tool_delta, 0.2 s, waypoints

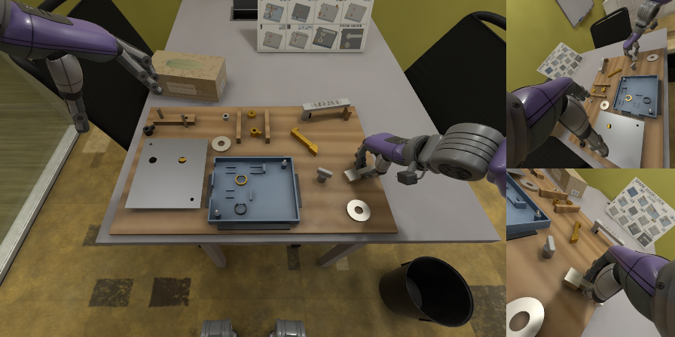R 277 475 297, 0 100 -1, -33 1 94, 10, tips 15 31 124, 23 56 125, 6 57 125, -10 40 66. L -197 232 258, 0 100 0, -71 0 -71, 96, tips 15 12 123, 21 -106 124, 4 -106 125, -13 -107 122. Base. Head 0 58. Camera 1246, 0 85 53, 100 0 0

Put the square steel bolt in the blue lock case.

R505501470499499499490t504530487i497485494m499486493r500500495 L499500500500500500500 B499500500 E502497
